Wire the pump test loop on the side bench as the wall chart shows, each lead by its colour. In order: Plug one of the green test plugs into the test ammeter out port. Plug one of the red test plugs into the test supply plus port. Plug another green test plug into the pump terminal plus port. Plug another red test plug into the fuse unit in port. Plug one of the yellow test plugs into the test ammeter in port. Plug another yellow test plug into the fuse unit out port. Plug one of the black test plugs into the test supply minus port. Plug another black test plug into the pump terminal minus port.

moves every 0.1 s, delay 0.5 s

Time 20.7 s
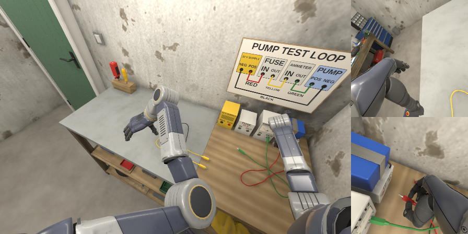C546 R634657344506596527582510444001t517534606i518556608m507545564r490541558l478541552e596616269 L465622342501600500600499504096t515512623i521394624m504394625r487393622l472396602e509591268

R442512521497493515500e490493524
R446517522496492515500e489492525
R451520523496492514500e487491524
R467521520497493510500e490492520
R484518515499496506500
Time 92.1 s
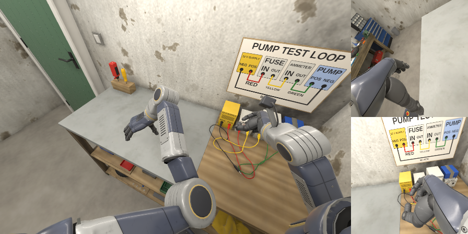C546 R562599336450574546568500574011t518529606i517566608m506544574r490540566l478539560e603617246 L465622342501600500600499504096t515512623i521394624m504394625r487393622l472396602e510590268

R506526498499468492500
R505526498501468492500
R505526497502469492500
R505526497502469492500
R505526497503468492500e508489520
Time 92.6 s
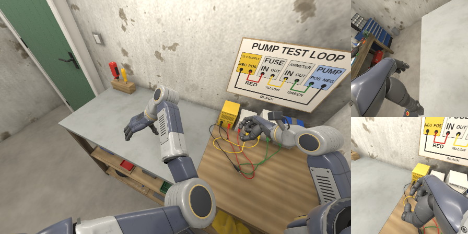C546 R566612335443581513523500597012t518528606i517566608m506544574r490540566l478539560e607613239 L465622343501600500600499504096t515512623i521394624m504394625r487393622l472396602e509590269

R504526497504468493500e507489521
R504526497505469493500e504492521
R505526496506469494500e502494521
R505526495507468495500e500495521
R504526495507468495500e499495521
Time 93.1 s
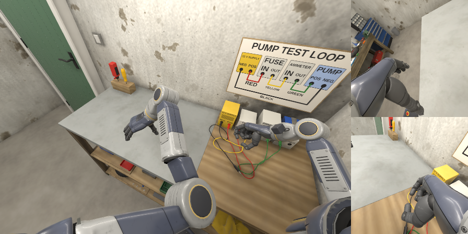C546 R570628333459589481459500591012t518528606i517566608m506544574r490540566l478539560e612607248 L465622342501600500600499504096t515512623i521394624m504394625r487393622l472396602e509590269

R505526495507469495500e498495521
R505526495508469497500e497496520
R505526495508469498500
R505524495507470499500
R504519496506476499500
